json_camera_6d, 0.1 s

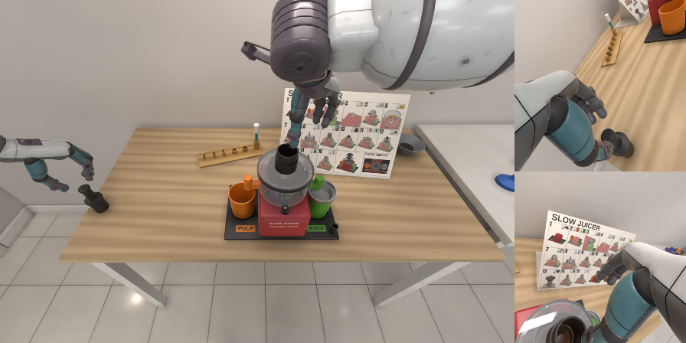R 123 -101 525, 0 67 74, 69 -54 49, 92, tips 21 2 153, 34 114 155, 9 115 154. L -525 24 633, 0 68 74, -65 56 -51, 40, tips 21 -28 153, 34 -89 155, 9 -89 154. Base. Head 0 48. Camera 642, 0 -67 -74
{"right": {"position": [0.123, -0.101, 0.525], "rotation": [-0.727, -0.506, 0.465, 0.687, -0.538, 0.489], "gripper": 0.092, "thumb": [0.021, 0.002, 0.153], "index": [0.034, 0.114, 0.155], "middle": [0.009, 0.115, 0.154]}, "left": {"position": [-0.525, 0.024, 0.633], "rotation": [0.763, 0.475, -0.438, -0.647, 0.563, -0.514], "gripper": 0.040, "thumb": [0.021, -0.028, 0.153], "index": [0.034, -0.089, 0.155], "middle": [0.009, -0.089, 0.154]}, "base": [0.000, 0.000, 0.000], "head": [-0.001, 0.837]}

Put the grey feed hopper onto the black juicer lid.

{"right": {"position": [0.173, -0.119, 0.543], "rotation": [-0.786, -0.457, 0.416, 0.618, -0.579, 0.532], "gripper": 0.111, "thumb": [0.021, -0.009, 0.153], "index": [0.034, 0.124, 0.155], "middle": [0.009, 0.126, 0.154]}, "left": {"position": [-0.525, 0.024, 0.633], "rotation": [0.763, 0.476, -0.438, -0.647, 0.563, -0.515], "gripper": 0.041, "thumb": [0.021, -0.028, 0.153], "index": [0.034, -0.089, 0.155], "middle": [0.009, -0.089, 0.154]}, "base": [0.000, 0.000, 0.000], "head": [0.000, 0.836]}
